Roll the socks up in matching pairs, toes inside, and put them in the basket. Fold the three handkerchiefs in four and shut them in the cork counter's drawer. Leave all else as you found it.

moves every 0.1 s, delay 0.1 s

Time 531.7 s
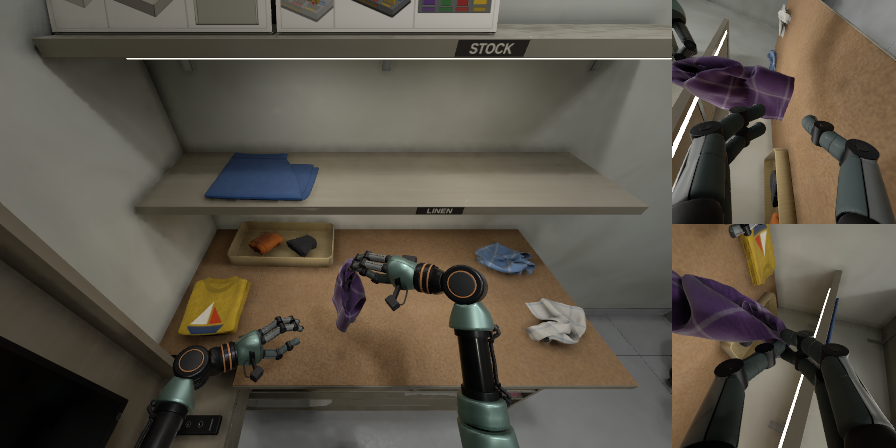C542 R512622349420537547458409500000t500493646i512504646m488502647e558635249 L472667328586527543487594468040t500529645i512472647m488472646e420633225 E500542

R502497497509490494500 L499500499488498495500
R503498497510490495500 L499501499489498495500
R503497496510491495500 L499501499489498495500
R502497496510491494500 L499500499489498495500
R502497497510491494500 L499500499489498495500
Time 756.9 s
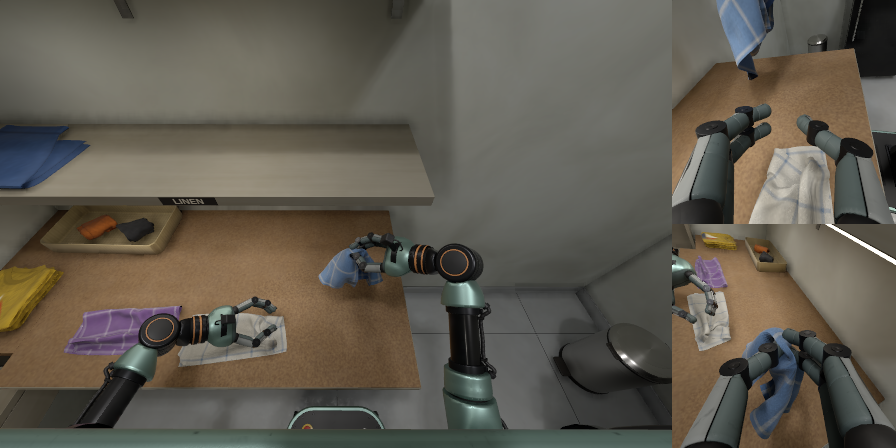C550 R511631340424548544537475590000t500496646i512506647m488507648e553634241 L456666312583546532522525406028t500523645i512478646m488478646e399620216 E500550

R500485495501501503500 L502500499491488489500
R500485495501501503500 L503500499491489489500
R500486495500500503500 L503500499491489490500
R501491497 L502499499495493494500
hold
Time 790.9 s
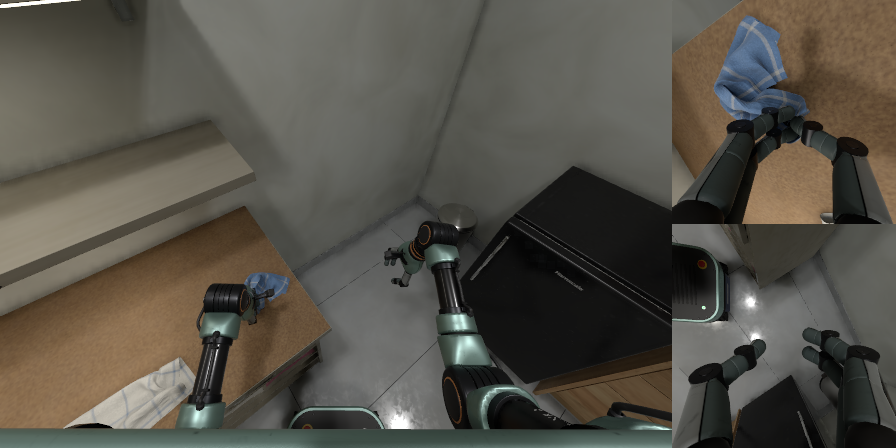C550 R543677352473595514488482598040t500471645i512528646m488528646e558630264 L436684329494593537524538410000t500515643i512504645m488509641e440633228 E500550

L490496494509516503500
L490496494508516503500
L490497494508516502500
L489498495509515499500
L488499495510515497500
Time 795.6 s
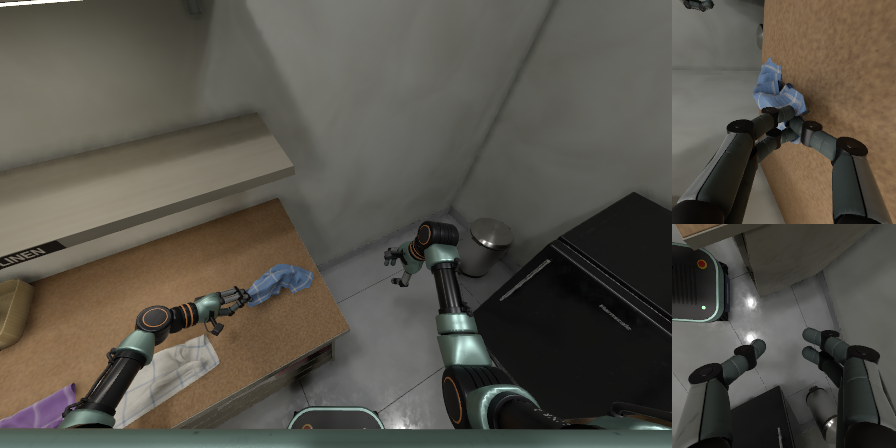C550 R543677352474595514488482598040t500471645i512528646m488528646e558630264 L433683335566553554459585466000t500515643i512503645m488509641e399623229 E500550

L519499509500505500500 B500500523
L519499509500505501500 B500500523
L519499509500505501500 B500500523
L520498509500505500500 B500500524
L521499509500505500500 B500500525
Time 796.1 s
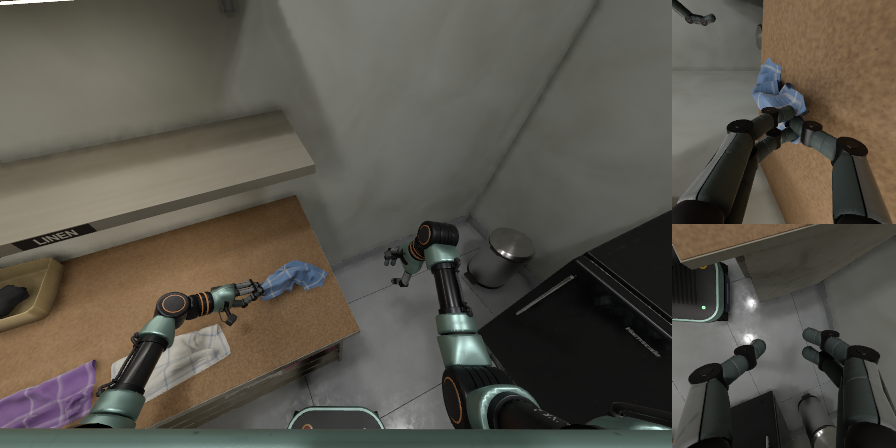C550 R543677352474595514488482598040t500471645i512528646m488528646e558630264 L442683340570553548456585470000t500515643i512503645m488509641e407627236 E500550

L521499508500505500500 B500500525
L522499508500505500500 B500500526
L522499508500505500500 B500500526
L522499508500505500500 B500500526
L522498507500505500500 B500500526
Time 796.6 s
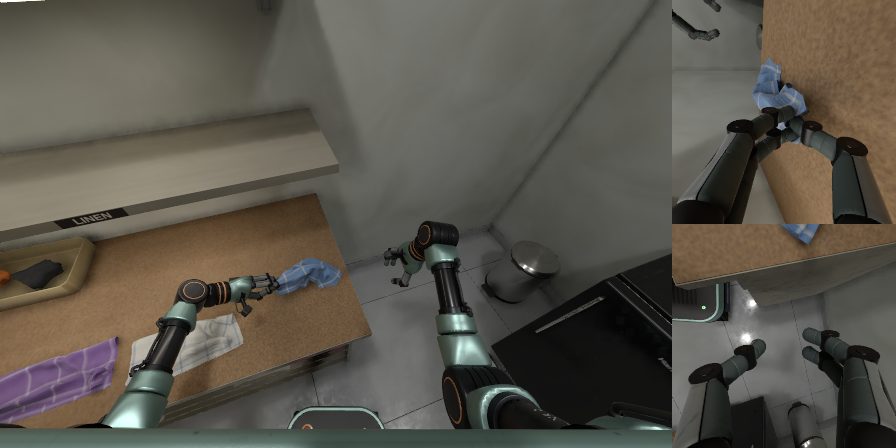C550 R543677352474595514488482598040t500471645i512528646m488528646e558630264 L453683344574553541454585474000t500515643i512503645m488509641e415630244 E500550

L523499506500505500500 B500500525
L523499506500505500500 B500500525
L523499506500505500500 B500500526
L522499505500505500500 B500500526
L522498505501505500500 B500500526
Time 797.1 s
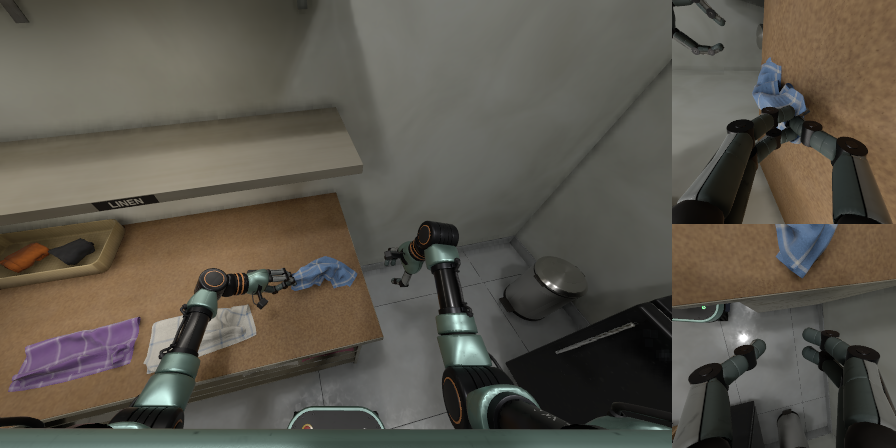C550 R543677352474595514488482598040t500471645i512528646m488528646e558630264 L465683348578553534452585478000t500515643i512503645m488509641e424632251 E500550

L521499504500505500500 B500500524
L522499504500505500500 B500500525
L522499503500505500500 B500500524
L522499503500505501500 B500500524
L520498503500505500500 B500500522
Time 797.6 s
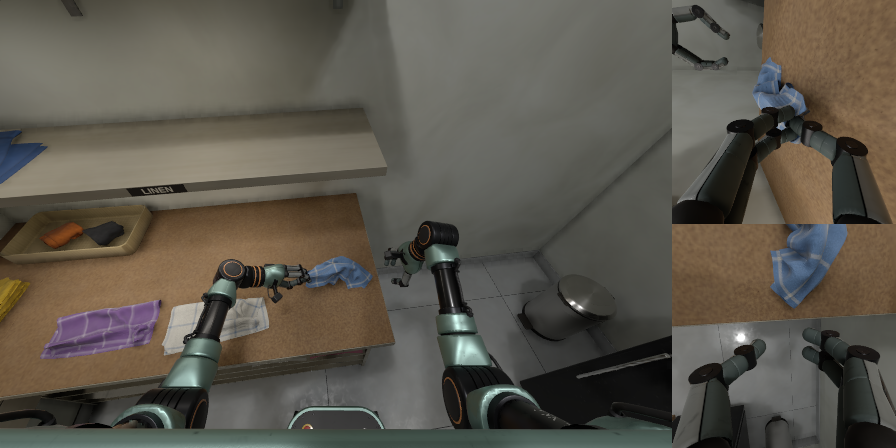C550 R543677352474595514488482598040t500471645i512528646m488528646e558630265 L478683351581553526450585483000t500515643i512503645m488509641e433631258 E500550

L520499502500505500500 B500500522
L519499502500504500500 B500500522
L519499501500504500500 B500500521
L518499501500504500500 B500500520
L517499501500504500500 B500500519
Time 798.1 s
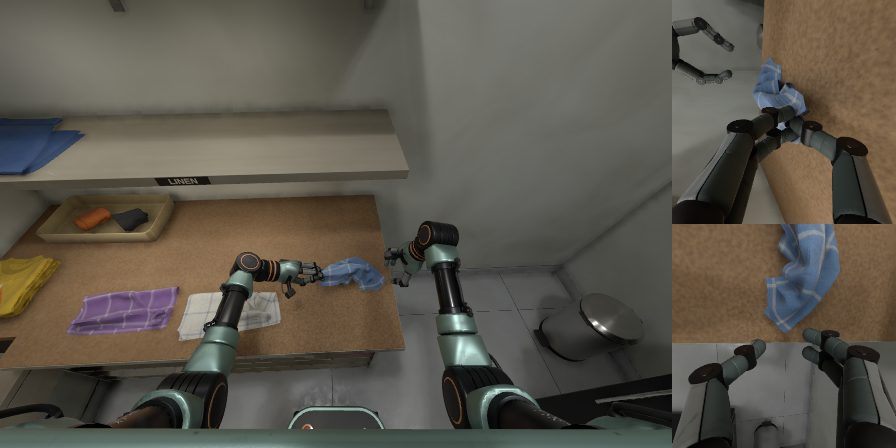C550 R543677352474595514488482598040t500471645i512528646m488528646e558630264 L488683352583553519449585488000t500515643i512503645m488509641e440630264 E500550

L516499500500503500500 B500501518
L516498500501503500500 B499500518
L515498500501503500500 B499500516
L513499499500503500500 B500500515
L513499499500503500500 B501500514
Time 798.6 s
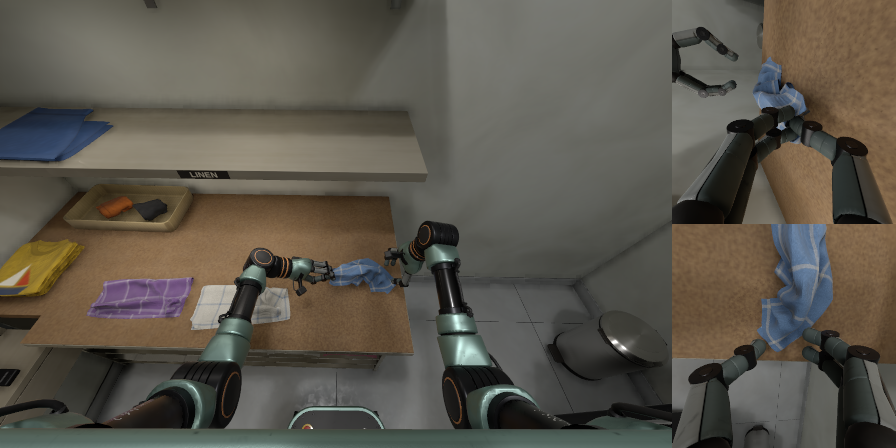C550 R543677352474595514488482598040t500471645i512528646m488528646e558630264 L496683352584553515448585491000t500515643i512503645m488509641e444629267 E500550

L511499500500503500500 B500500513
L510499500 B500500512
L509499498500502500500 B500500511
L508499498500502500500 B500500510
L507498499500502500500 B500500508
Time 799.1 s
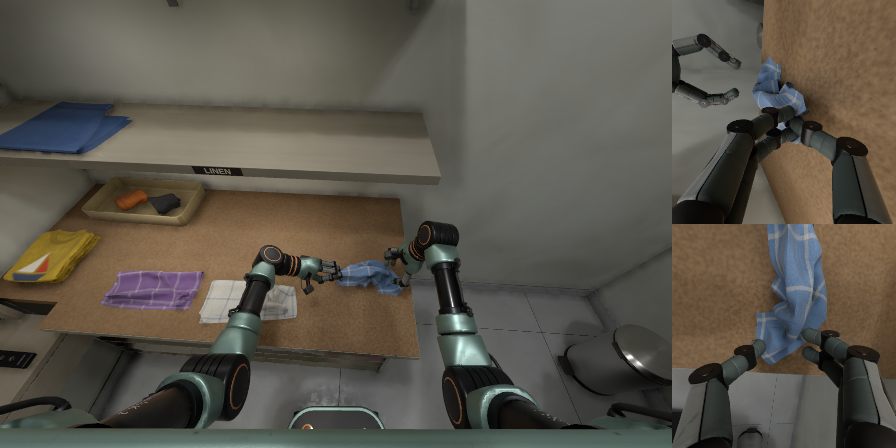C550 R543677352474595514488482598040t500471645i512528646m488528646e558630264 L502683352584553511448585493000t500515643i512503645m488509641e447627270 E500550

L506499499 B500500506
L505499499500501500500 B500500505
L504499499 B500500504
B500500503
L501499499
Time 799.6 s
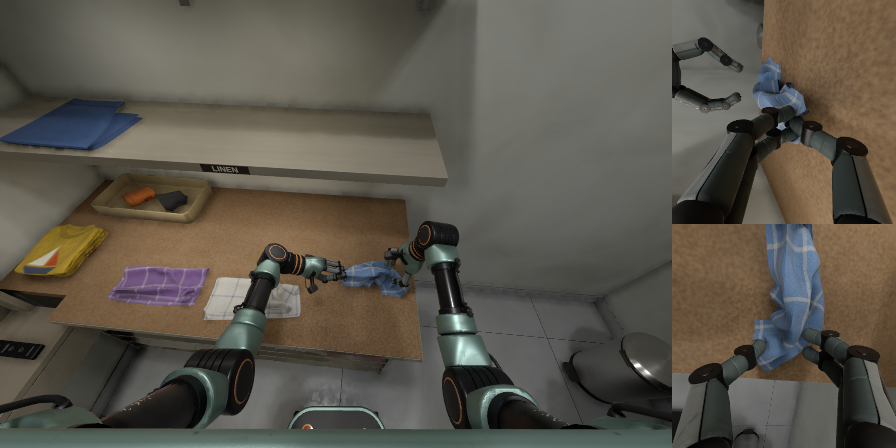C550 R543677352473595514488482598040t500471645i512528646m488528646e558630264 L505683352584553509448585494000t500515643i512503645m488509641e449627271 E500550

hold
hold
hold
R497505496505498497500
R494511493509496493500
R492514491511494491500
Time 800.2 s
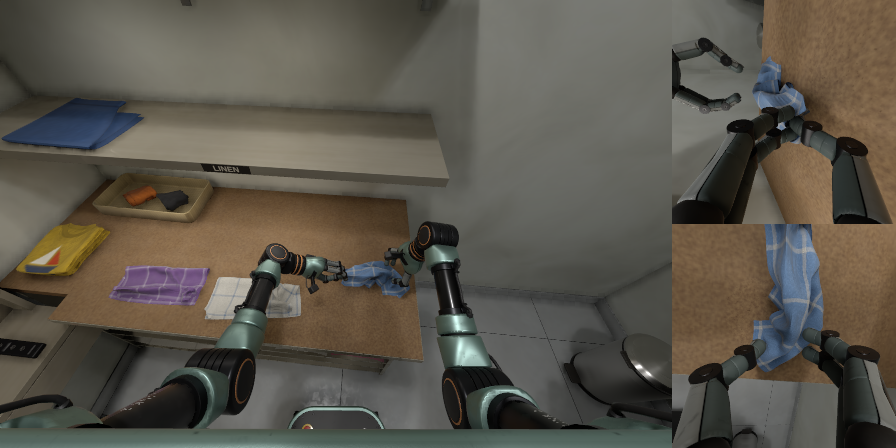C550 R543678351475595516487480597040t500471645i512528646m488528646e557630262 L505683352584553509448585494000t500515643i512503645m488509641e449626271 E500550

R493513491512494491500
R494514491512494491500
R495513493511495492500
R496510496507497495500
R498507499
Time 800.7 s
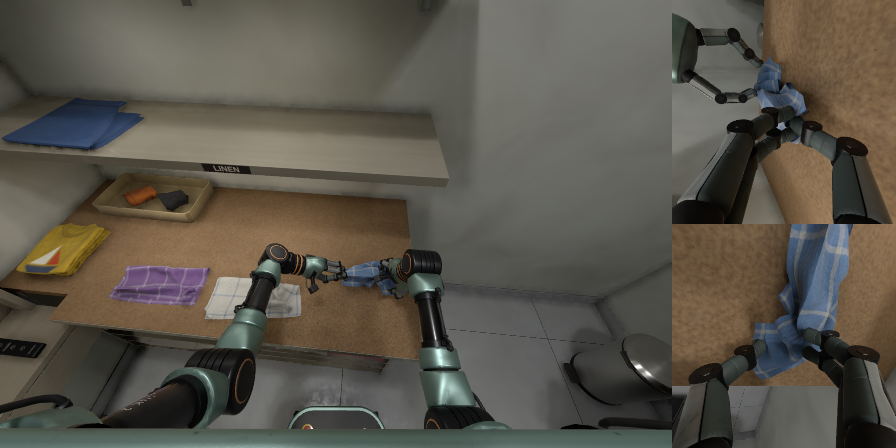C550 R540686348487593534473464589040t500471645i512528646m488528646e547633249 L505683352584553509448585494000t500515643i512503645m488509641e449626272 E500550

R499507501
R500507502
R500506502
R499506501
R499506501
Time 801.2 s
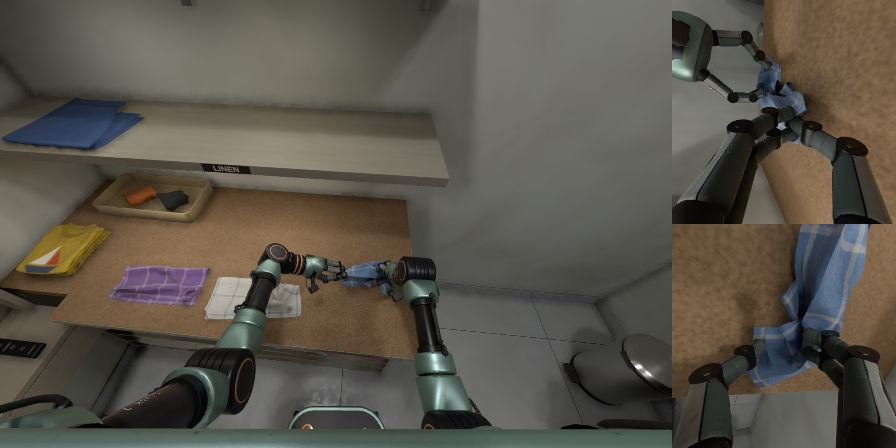C550 R539690349488593535471463588040t500471645i512528646m488528646e546633248 L505683352584553509448585494000t500515643i512503645m488509641e449626271 E500550

R499506502
R500504501
R500503500
R500503499
R500502499
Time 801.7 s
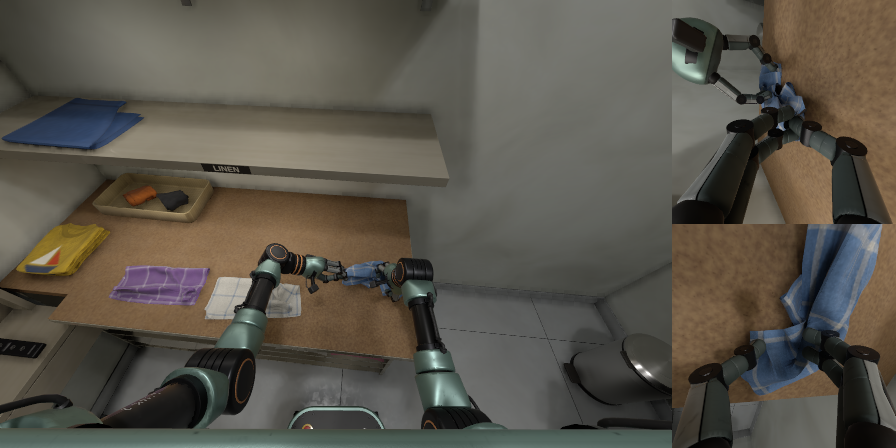C550 R539693350488593535472463588040t500471645i512528646m488528646e547633249 L505683352584553509448585494000t500514643i512503645m488511640e449626271 E500550

R500501499
hold
hold
R501501497499501499500
R502501494498502499500t500498501
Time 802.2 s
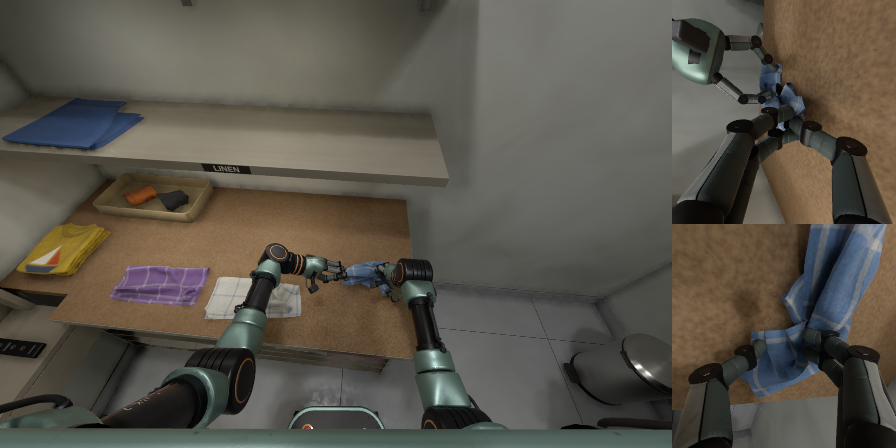C550 R539693350489593535472463589039t500472645i512528646m488528646e547633250 L505683352584553509448585494000t500514643i512503645m488511640e449626272 E500550

R503501492498503499500
R503501491498503500500
R503501490497503500500t500496501
R503501490497503499500t500495501
R503501491497503499500
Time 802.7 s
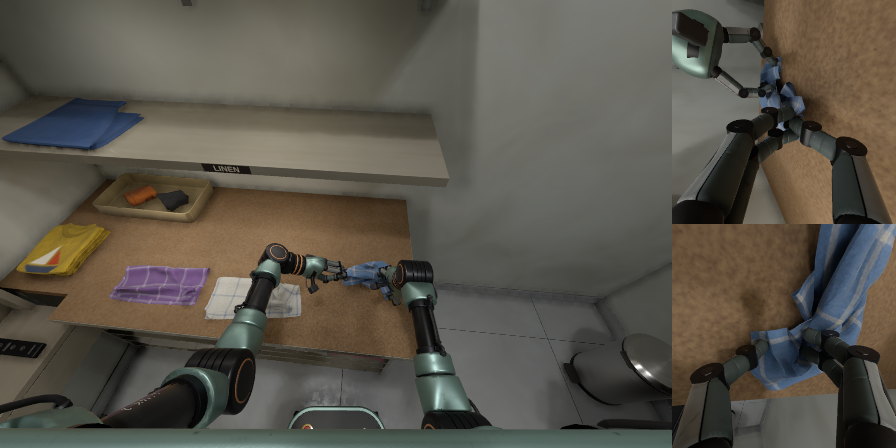C550 R541694346491594532476467591038t500473645i512528646m488528646e547633248 L505683352584553509448585494000t500514643i512503645m488511640e449626272 E500550

R502501491497503499500t500495501
R502501491497503499500t500495501
R503501491497502500500t500495501
R503502491497502500500t500494501
R503502491497503499500
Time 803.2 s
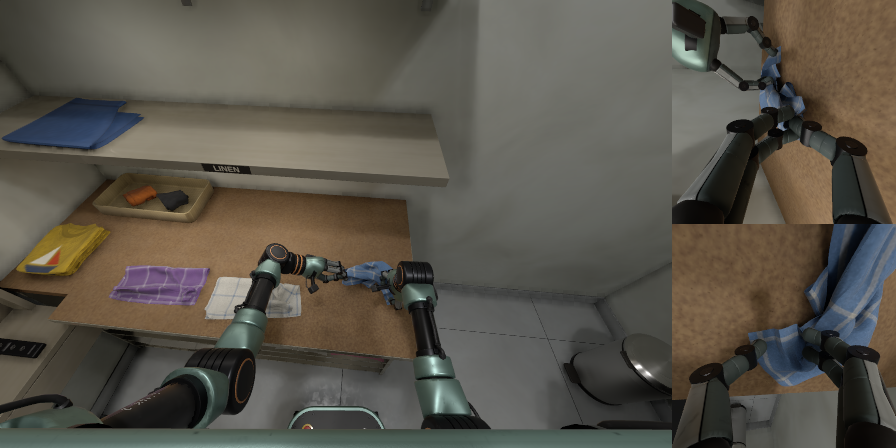C550 R542694342494596527480472594039t500472645i512528646m488528646e546633247 L505683352584553509448585494000t500514643i512503645m488511640e449626272 E500550

R503502490497503499500
R503502491497503499500t500494501
R503502492496503500500
R502502494494503500500
R502503495493503500500t500494501
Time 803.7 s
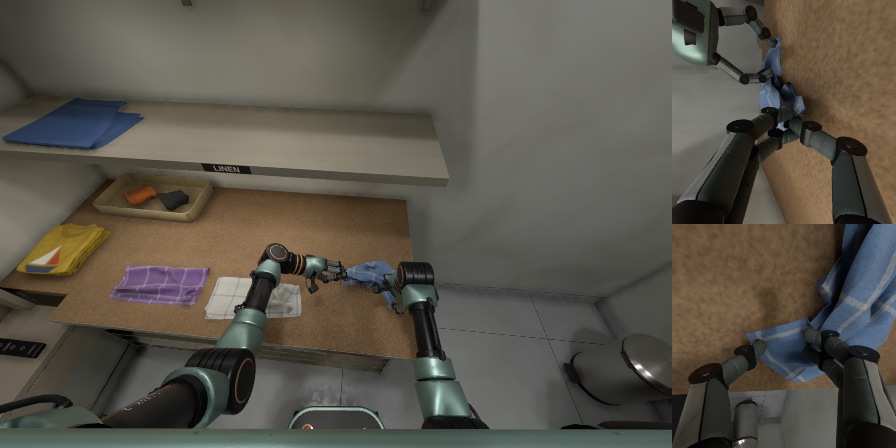C550 R543694339496597522484477596040t500471645i512528646m488528646e546633247 L505683352584553509448585494000t500514643i512503645m488511640e449626272 E500550

R502503496493504500500
R503503495494503499500
R503503495494503499500
R502503495494503500500
R502503495493504500500
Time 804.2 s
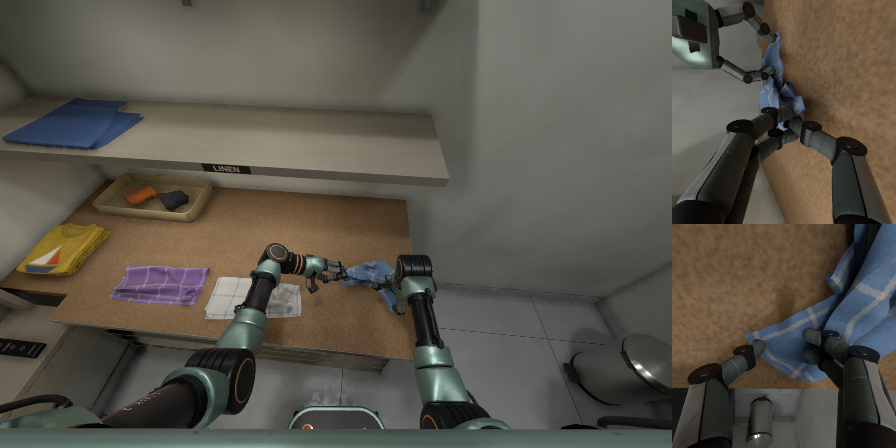C550 R544695338498599511490489599041t500471645i512528646m488528646e547632251 L505683352584553509448585494000t500514643i512503645m488511640e449626272 E500550

R503503495493504500500
R503503495494503500500t500495502
hold
hold
Rt500496501
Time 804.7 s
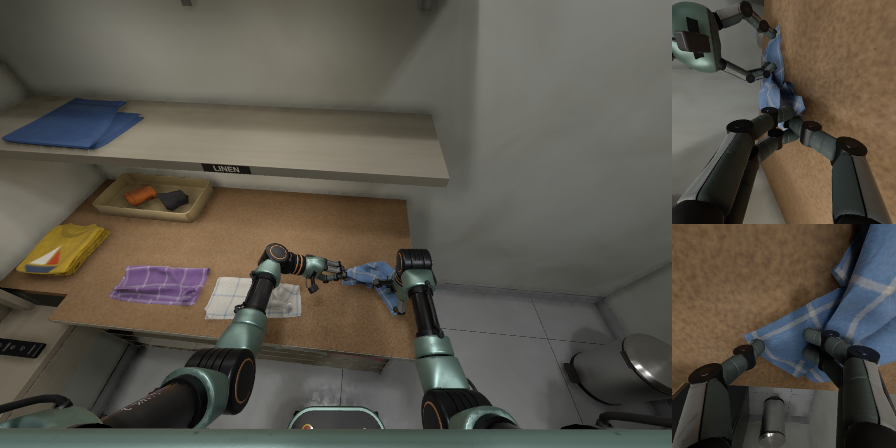C550 R545696337498600503495497600041t500470646i512528646m488528646e548632256 L505683352584553509448585494000t500514643i512503645m488511640e449626272 E500550

hold
Rt500503500i500496500m500496500
R500502498t500506499i500495500
R500502499m500495500
R500502501500500500500t500506499i500495500m500495500
R500501503t500505500i500495500
Rt500505500m500495500
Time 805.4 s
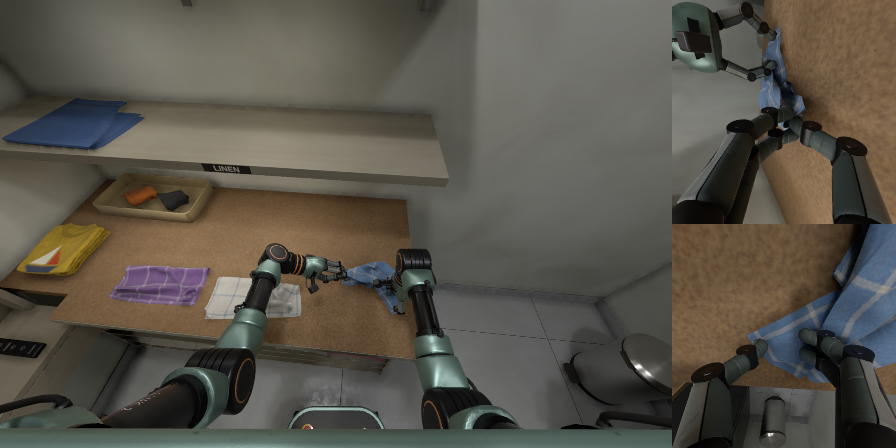C550 R545696337498600502495498600031t500475645i512522646m488523646e548631257 L505683352584553509448585494000t500514643i512503645m488511640e449626272 E500550

R500501502t500505500i500495500m500496500
Rt500505500i500495500m500496500
R500501502t500505500m500496500
Rt500505500i500495500m500496500
R500501502t500505500i500495500m500496500
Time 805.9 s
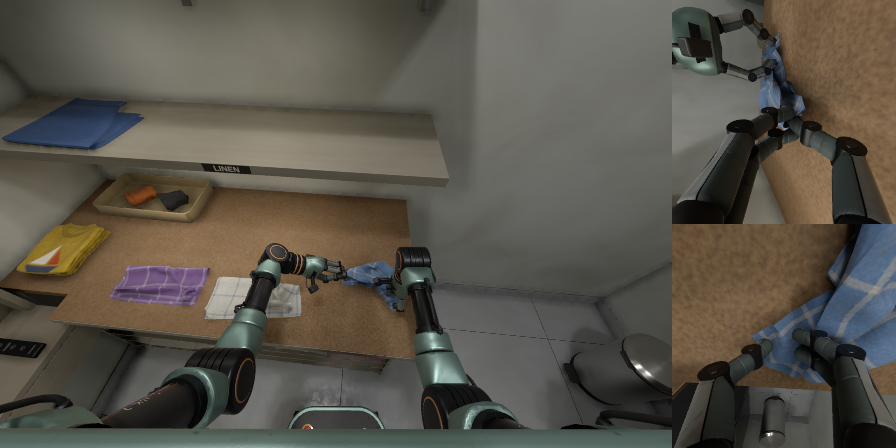C550 R545696338498600502495498600021t500479646i512516646m488518646e548631258 L505683352584553509448585494000t500514643i512503645m488511640e449626272 E500550

R500501502t500505500i500495500m500496500
R499501502t500505500i500495500m500496500
Rt500506500i500495500m500496500
R500501502t500506500i500495500m500495500
R500501502t500503500i500495500m500495500
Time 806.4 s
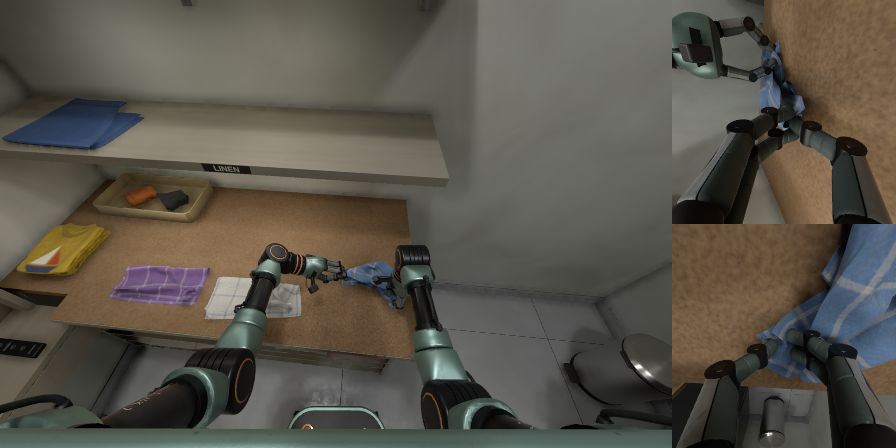C550 R545696339498600502495498600009t500485646i512509647m488513646e548631259 L505683352584553509448585494000t500514643i512503645m488511640e449626272 E500550

R500501502t500500499i500495500m500495500
Ri500495500m500495500
Ri500495500m500495500
Rm500495500
Rm500495500
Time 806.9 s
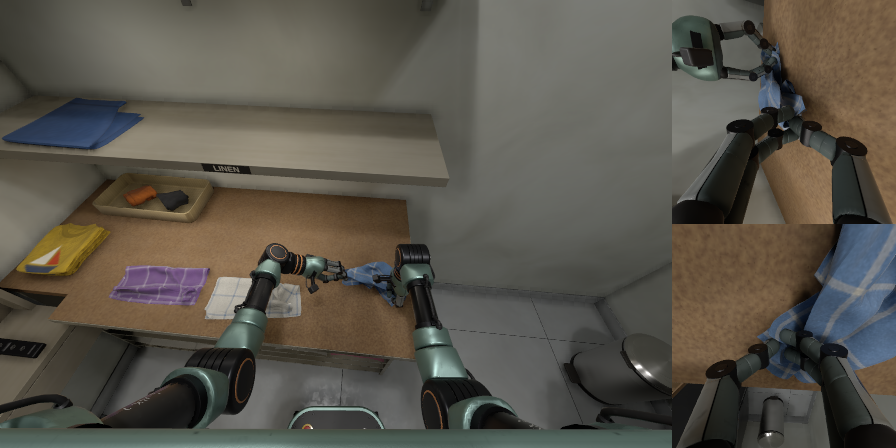C550 R545696340498600502495498600002t500486645i512503647m488507647e548631260 L505683352584553509448585494000t500514643i512503645m488511640e449626272 E500550

Rm500495500
Rt500503499i500496498m500498499
R500500498t500513494i500488494m500491495
Rt500522489i500482490m500485491
R500499499t500523488i500480489m500484491
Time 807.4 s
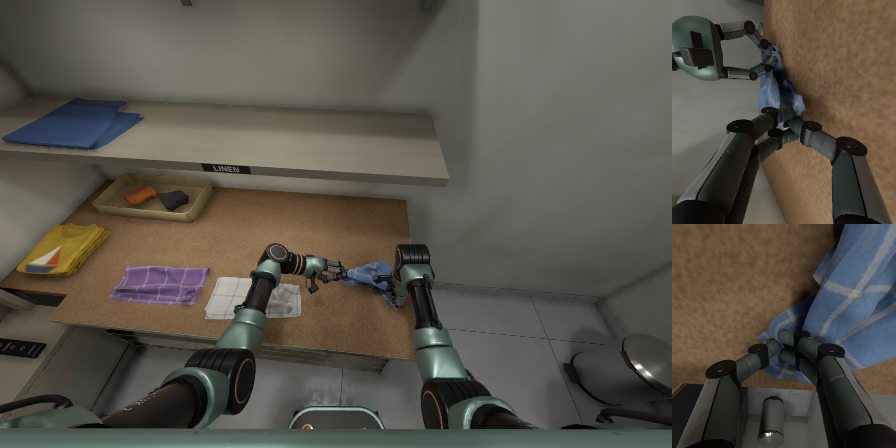C550 R545696340498600502495498600000t500488645i512501647m488501645e548631259 L505683352584553509448585494000t500514643i512503645m488511640e449626271 E500550

R499498499m500489494
hold
R500498499
R500498499
hold
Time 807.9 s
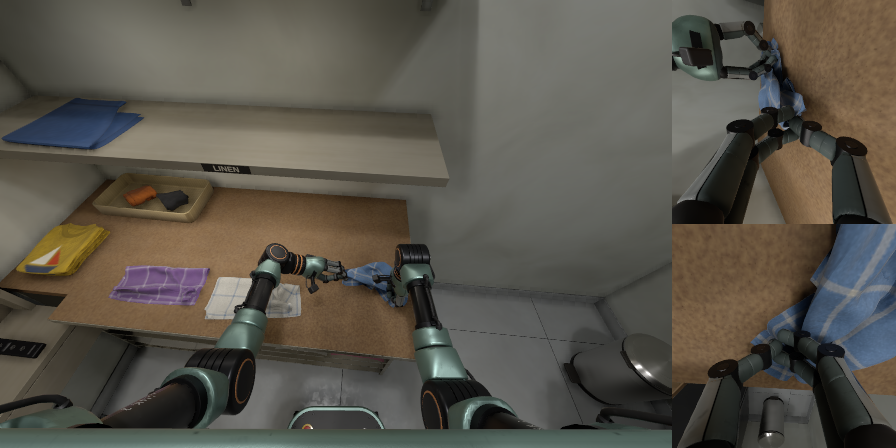C550 R545695340498600502495498600000t500490644i512501647m488494642e548631259 L505683352584553509448585494000t500514643i512503645m488511640e449626271 E500550

hold
hold
R495493498504494501500 L494495495500500501500
R490487497507488503500 L488492491500499502500
R487484495509484504500 L484490488500499503500
R488485495509484504500 L484490488500499503500
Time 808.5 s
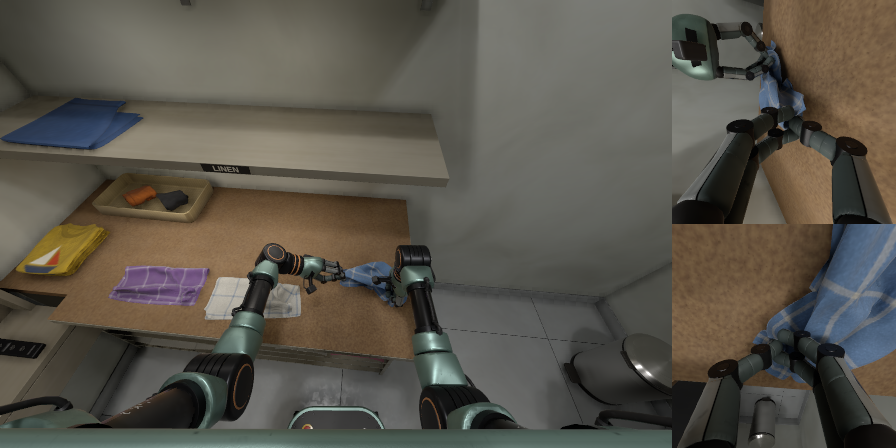C550 R543693339496600506487493599000t500490644i512501647m488494642e547631256 L503681350584554510446584494000t500514643i512503645m488511640e448628268 E500550

R489486496508485504500 L484490490499499503500
R489486497508485504500 L485491491499499502500
R488486497509484504500 L486490491500499502500
R487485496509484504500 L485490489500499503500
R488485496508485504500 L485490489500499503500
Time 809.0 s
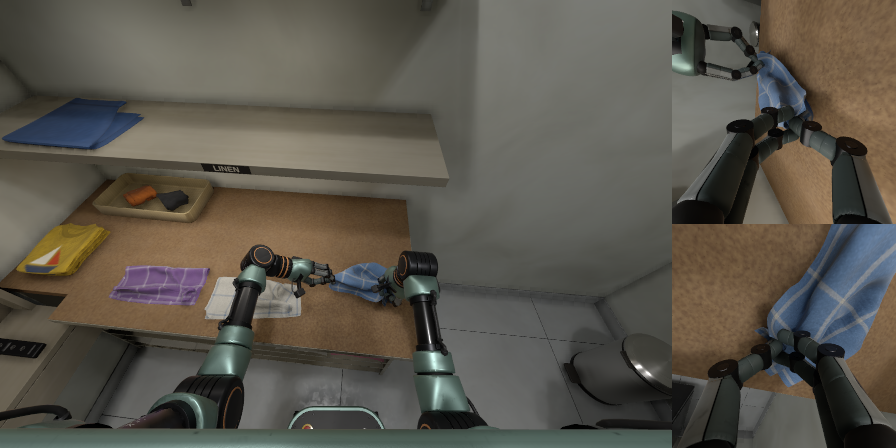C550 R537685339485597519460476589000t500490644i512501647m488494642e545633247 L495677346581558511442581492000t500514643i512503645m488511640e445631260 E500550

R489485496509485504500 L485490489500499503500
R489486496509485504500 L485490490499499502500
R489486497508485504500 L485491490499499502500
R488486497508484504500 L485490490500499503500
R489486495508485504500 L486490489500499503500
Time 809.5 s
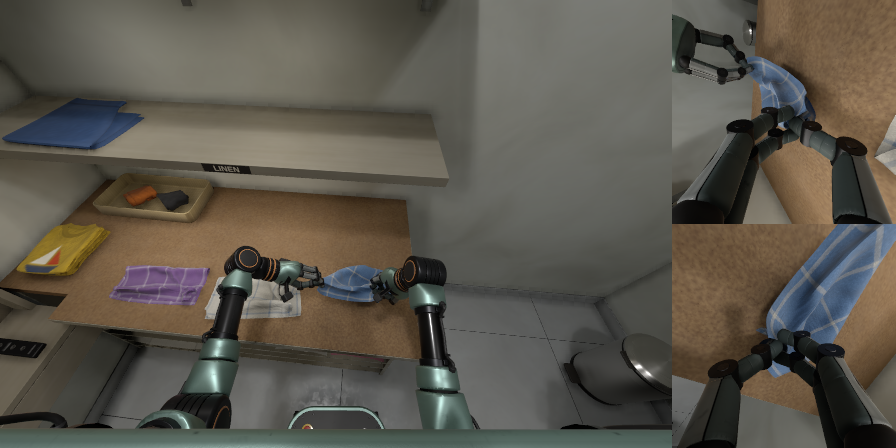C550 R530678337472592528441460570000t500490644i512501647m488494642e544633242 L486672341577562512439578490000t500514643i512503645m488511640e440633254 E500550

R492486488506488505500 L490489484500500502500
R496485480504490505500 L494488478
R498484475503491505500 L496487474500501501500
R498485475503492505500 L497488474
R498485475502492505500 L497488475500501501500
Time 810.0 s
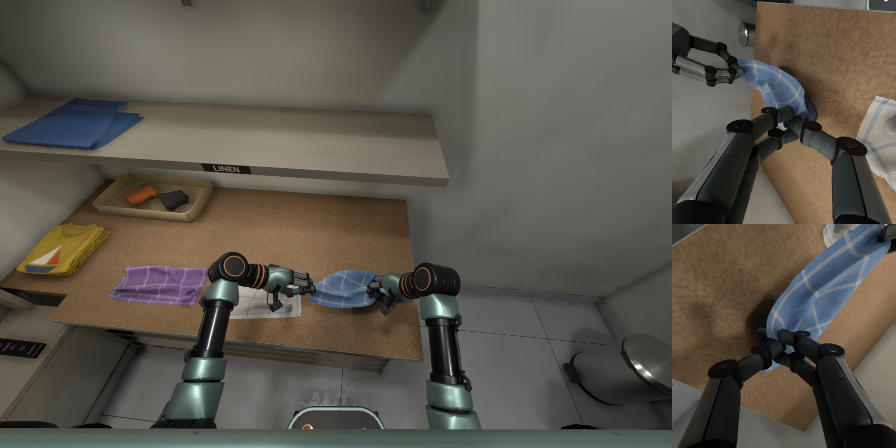C550 R526670329457585529431448550000t500490644i512501647m488494642e548633232 L481666331575565512435576490000t500514643i512503645m488511640e436634243 E500550

R498485477502492505500 L496488476499501501500
R498485476502491505500 L496487475499501501500
R498485476502491505500 L497487475500501501500
R498485476502492505500 L497487475500501501500
R498485476502492505500 L496488475
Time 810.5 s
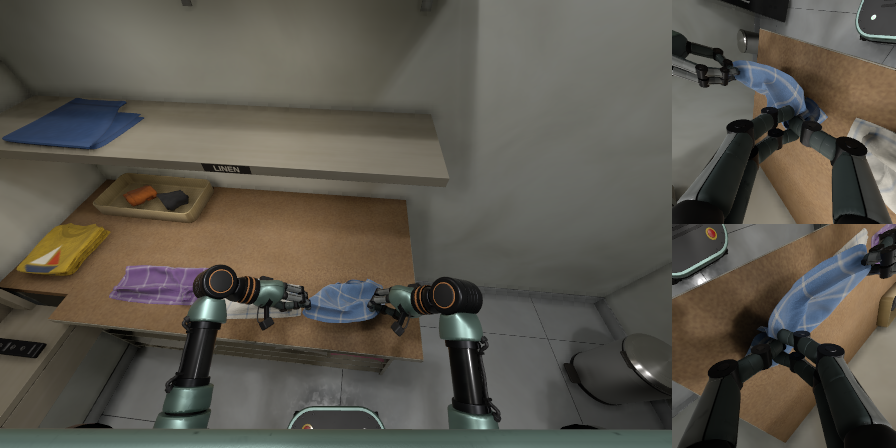C550 R524662317446580525429440537000t500490644i512501647m488494642e555633224 L479659318573567511434574491000t500514643i512503645m488511640e434634232 E500550

R498485476503491505500 L496487474500501501500
R497485476503491505500 L496487475
R497485475502492505500 L496488475500501501500
R497485475502492506500 L496488475499501501500
R498485476502492506500 L497487475
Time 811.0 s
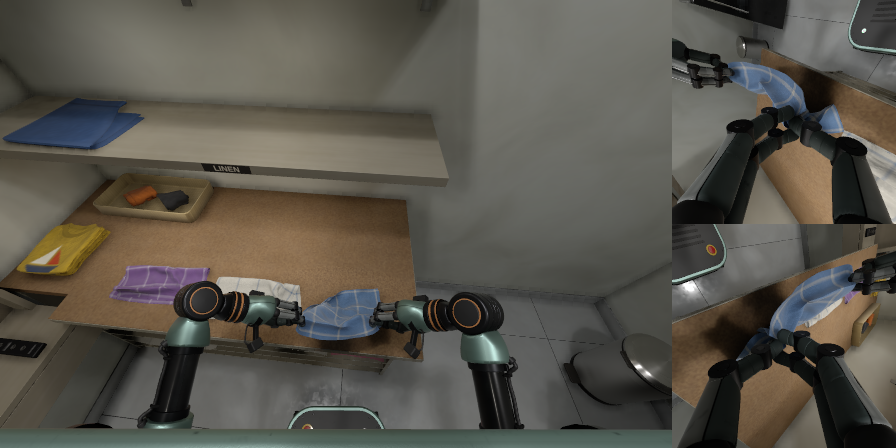C550 R523655306437574521430433524000t500490644i512501646m488494642e562631217 L477654307572568510432573491000t500514643i512503645m488511640e430632224 E500550

R498486478502492505500 L497488476500501501500
R499491486 L498493485
R499497495500498501500
L500499500
hold
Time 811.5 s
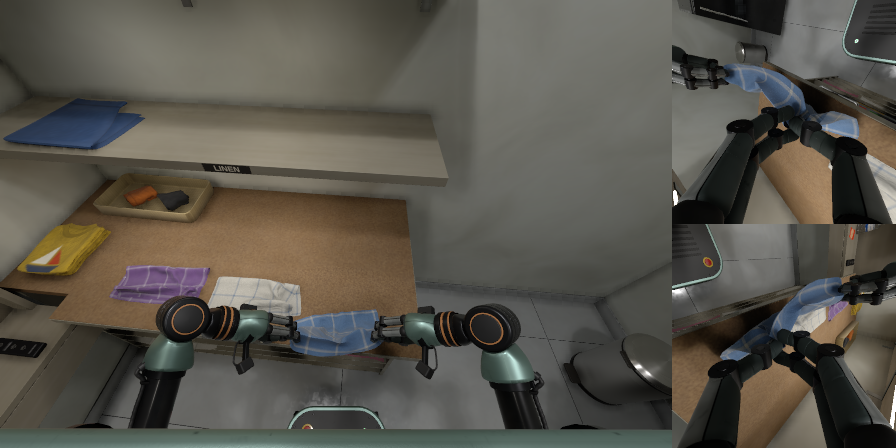C550 R522650297430570516432428515000t500490644i512501646m488494642e571629212 L476650298571569509431572492000t500514643i512503645m488511640e425630217 E500550

hold
hold
L499500499
hold
L499500500
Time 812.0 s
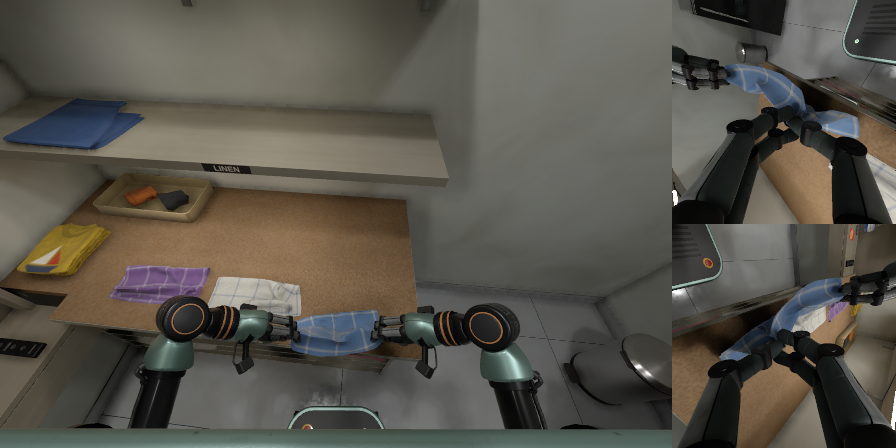C550 R522650297430570515432428516000t500490644i512501646m488494642e571629212 L476650298572569509431572491000t500514643i512503645m488511640e425630217 E500550

L499500500
hold
hold
R500498499 L500498499
R500494499e501494499 L500494499e502495499
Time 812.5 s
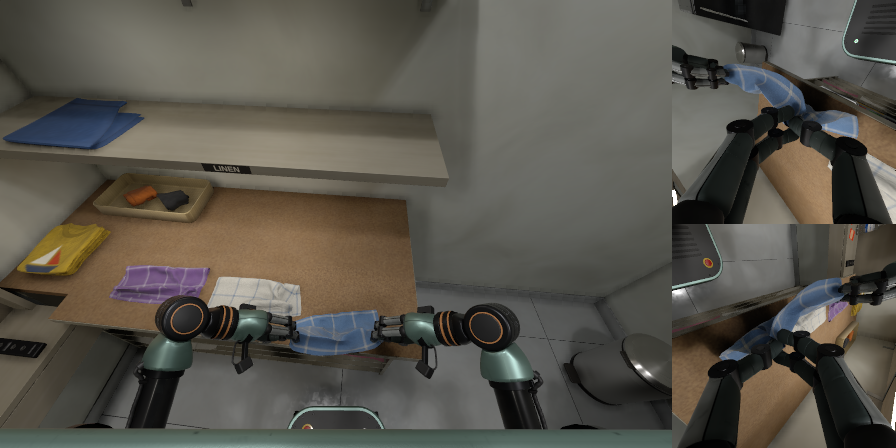C550 R522650297430570515432428516000t500490644i512501646m488494642e571629212 L475650298572569509431572491000t500514643i512503645m488511640e424630217 E500550

R500487499e501487499 L500487499e502487499
R500480499e501480499 L500480499e501481500
R500474499e502478501 L500474499e500479501
R500472499e502478502 L500472500e499478502
R500476500e501479501 L500476500e500479501
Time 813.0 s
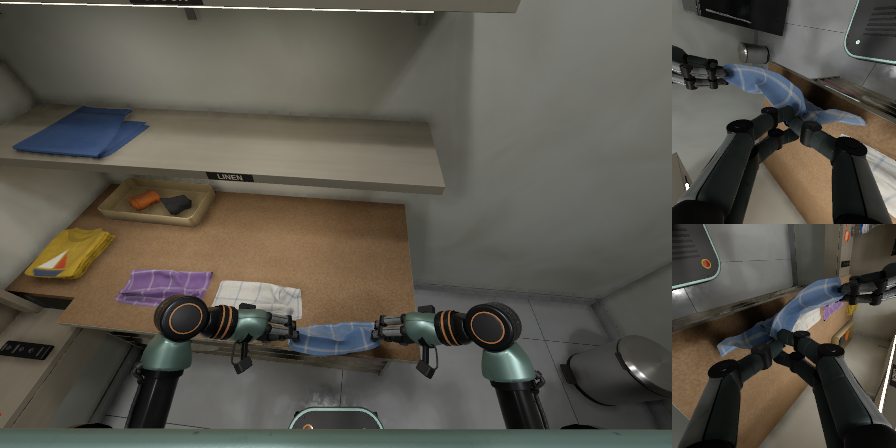C550 R522648297430570516432428515000t500490644i512501646m488494642e571630212 L475648298571569509431572491000t500514643i512503645m488511640e424631217 E500550

R500478500e501478500 L500477499e500479500
R500477499e501478500 L500477499e501478499
R500478499e501478499 L500478499e501478499
R500479499e500478499 L500479499e501478499
R500479499e500478499 L500479499e501478499
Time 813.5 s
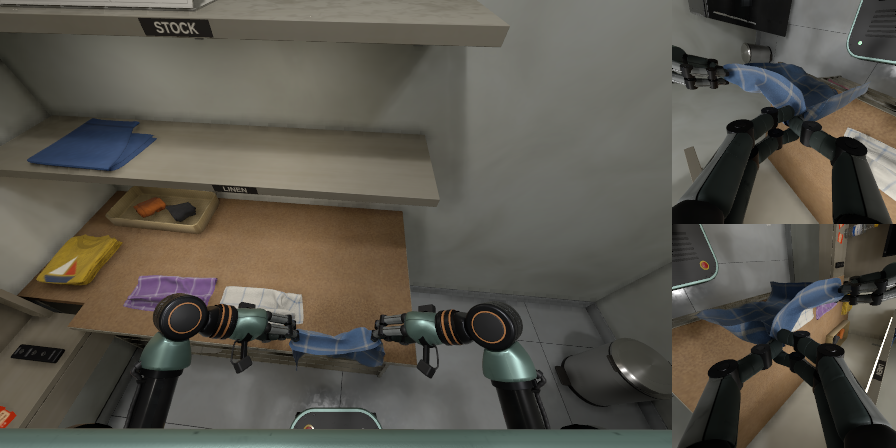C550 R522648297430570515432428516000t500490644i512501646m488494642e571630212 L475648298571569509431572491000t500514643i512503645m488511640e424631217 E500550

R500482499e499478498 L500482499e501478498
R500488500e499482498 L500489500e502483498
hold
hold
L500499499
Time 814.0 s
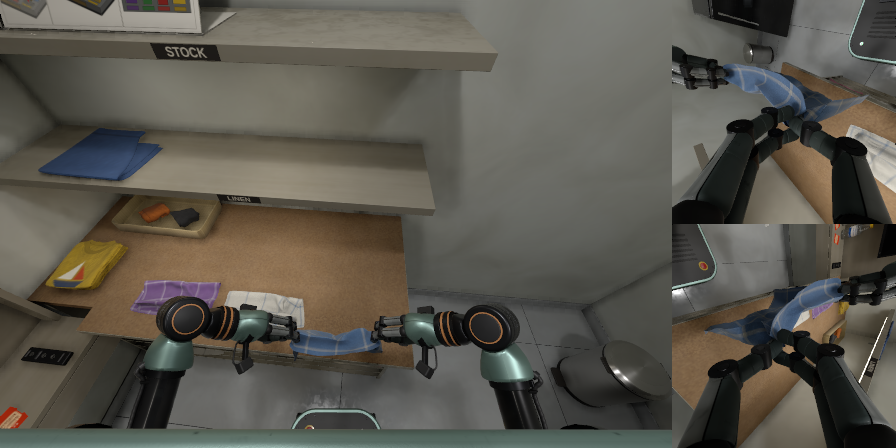C550 R522650297430570515432428516000t500490644i512501646m488494642e571629212 L475650298572569509431572491000t500514643i512503645m488511640e424630216 E500550

hold
R500499499
B499499498
B494495488
B485489473
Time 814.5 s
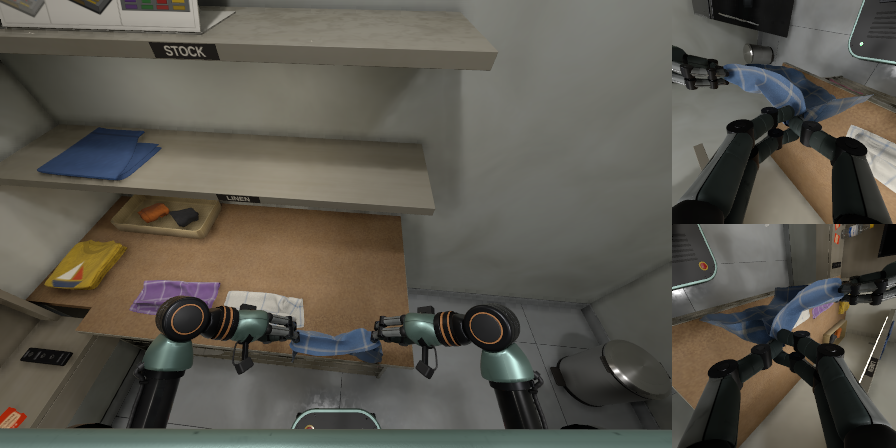C550 R522650297430570515432428516000t500490644i512501646m488494642e572629211 L476650298572569509431572491000t500514643i512503645m488511640e425629216 E500550

B480485464
B482486468
B491492483
hold
hold
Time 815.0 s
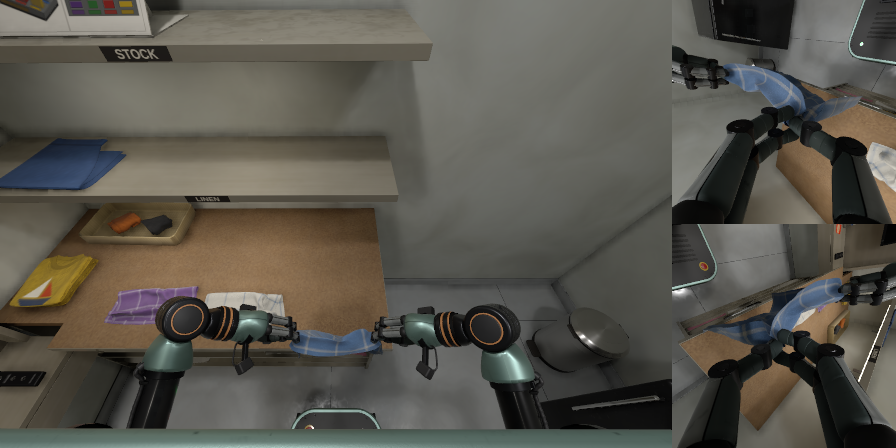C549 R521650298429569516433428515000t500490644i512501646m488494642e568629215 L474649299571570510431572492000t500514643i512503645m488511640e421630219 E500550

hold
hold
hold
hold
hold
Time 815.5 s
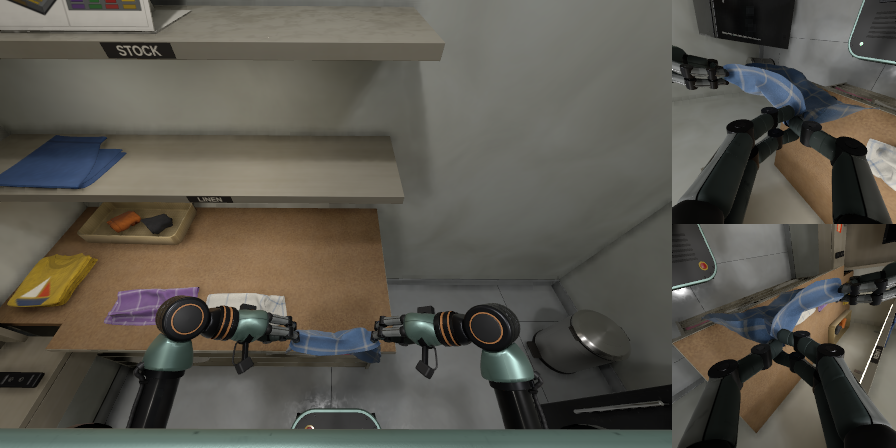C550 R522650297430570515432428516000t500490644i512501646m488494642e572629211 L476650298572569509431572491000t500514643i512503645m488511640e425630216 E500550

hold
hold
hold
hold
hold
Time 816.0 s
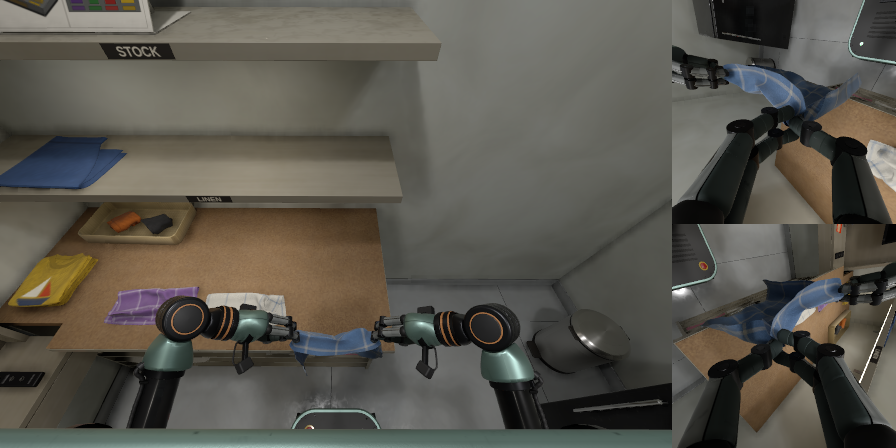C550 R522650297430570515432428516000t500490644i512501646m488494642e571629211 L476650298572569509431572491000t500514643i512503645m488511640e425630216 E500550

hold
hold
hold
hold
hold
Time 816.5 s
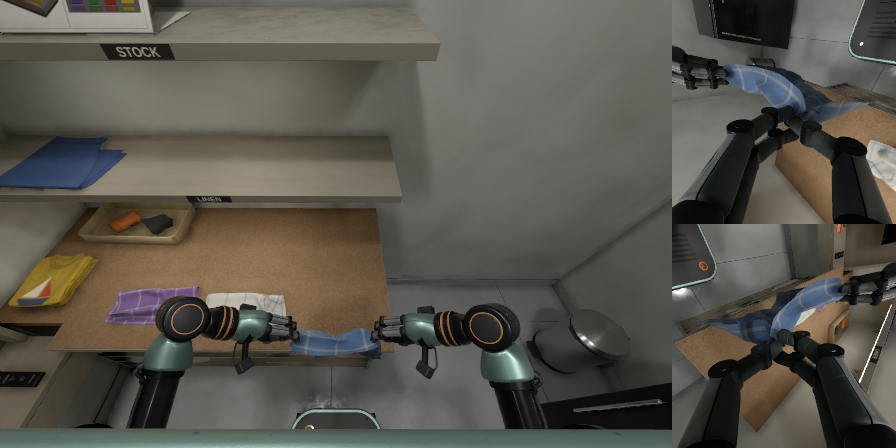C550 R522650297430570515432428516000t500490644i512501646m488494642e571629212 L475650298572569509431572491000t500514643i512503645m488511640e424630216 E500550

hold
hold
hold
hold
hold
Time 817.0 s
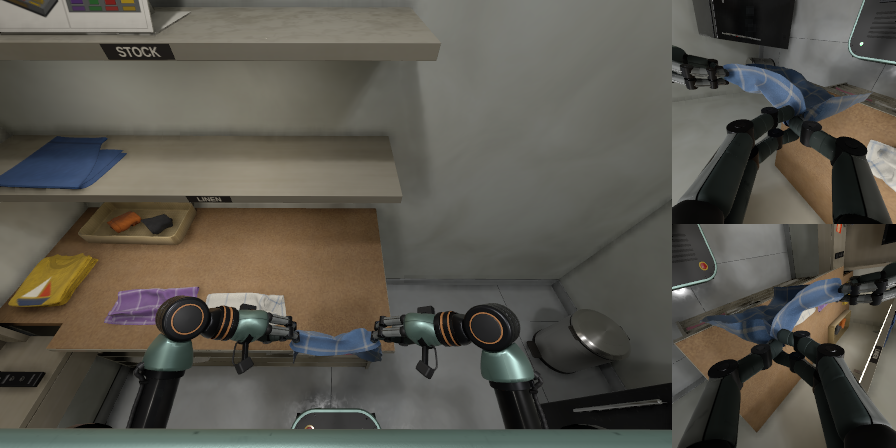C550 R522650297430570515432428516000t500490644i512501646m488494642e571629212 L475650298572569509431572491000t500514643i512503645m488511640e424630216 E500550

hold
hold
hold
hold
hold
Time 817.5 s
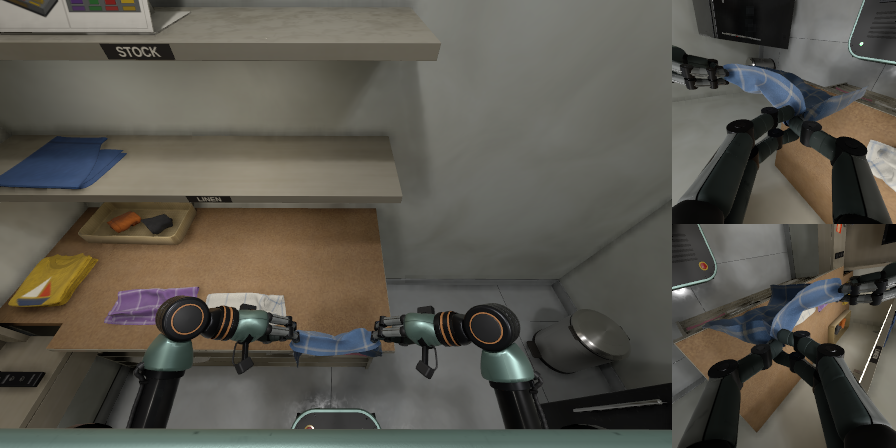C550 R522650297430570515432428516000t500490644i512501646m488494642e571629212 L475650298572569509431572491000t500514643i512503645m488511640e424630216 E500550

hold
R500500499 L500500499
R500504499e500504500 L500504499e500504500
R500510499e500511500 L500510499e500511500
R500518499e500518500 L500518499e500518500
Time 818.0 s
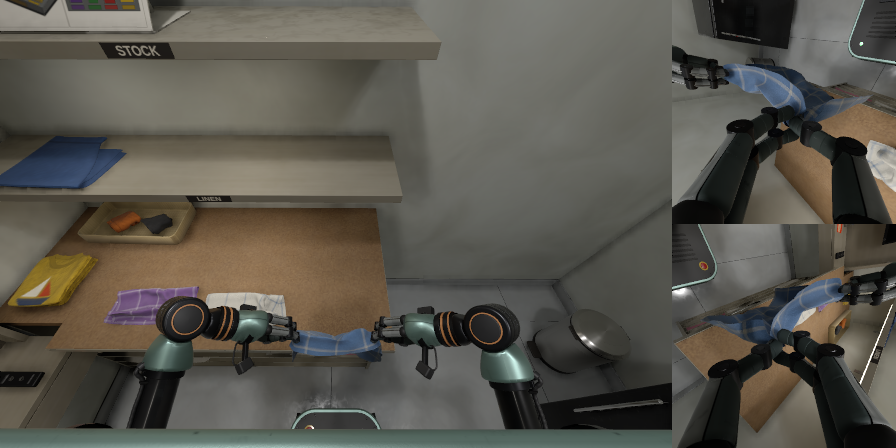C550 R522650297430570515432428516000t500490644i512501646m488494642e571629212 L475650298572569509431572491000t500514643i512503645m488511640e424630216 E500550

R500523500e499521499 L500523500e501521499
R500526500e499522499 L500526500e502522499
R500524499e499521499 L500524499e501521499
R500522499e500522499 L500522499e500522499
R500520499e500522500 L500520499e500521500
